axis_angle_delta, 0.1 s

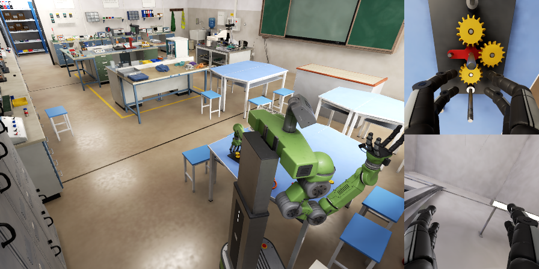R 325 -238 763, -9 -8 99, -99 -8 -9, 126, tips 18 -74 147, 18 74 147, -18 74 147, -18 -74 147. L 51 719 38, 0 0 -100, -88 -47 1, 52, tips 18 34 147, 18 -34 146, -18 -33 147, -18 33 147. Base. Camera -582 -866 1233, 17 84 -51, 98 -19 0

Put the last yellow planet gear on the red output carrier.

right position: 0.0 0.0 0.0; rotation: 0.78 -0.63 0.00 0.1; thumb: 0.0 0.0 0.0; index: 0.0 0.0 0.0; middle: 0.0 0.0 0.0; ring: 0.0 0.0 0.0
left position: 0.0 0.0 1.2; gripper: 5.1; thumb: 0.0 -0.1 0.0; index: 0.0 0.0 0.0; middle: 0.0 -0.1 0.0; ring: 0.0 0.1 0.0
base: 0.0 0.0 0.0
